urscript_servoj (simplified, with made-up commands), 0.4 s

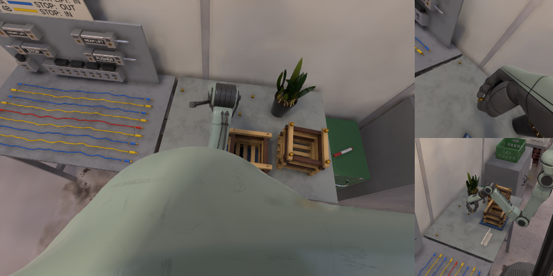R joints 20 8 123 6 -93 -7, 559 -132 198, 1 0 -100, 98 -18 0, 3, tips 19 44 148, 31 67 150, 8 66 150, -14 51 67. Torso joints 779. Base. Camera 92 -12 878, 43 -8 -90, -19 -98 0
servoj([0.3513, 0.1328, 2.1426, 0.1053, -1.6312, -0.1284])
rq_move(247)
set_thumb([0.019, 0.044, 0.148])
set_index([0.031, 0.067, 0.150])
set_middle([0.008, 0.066, 0.150])
set_ring([-0.014, 0.051, 0.067])
set_torso([0.779])
set_base([0.000, 0.000, 0.0000])

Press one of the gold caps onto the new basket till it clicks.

servoj([0.5576, 0.0093, 2.3066, 0.1923, -1.6945, -0.2449])
rq_move(255)
set_thumb([0.020, 0.055, 0.145])
set_index([0.030, 0.059, 0.147])
set_middle([0.008, 0.061, 0.147])
set_ring([-0.014, 0.051, 0.068])
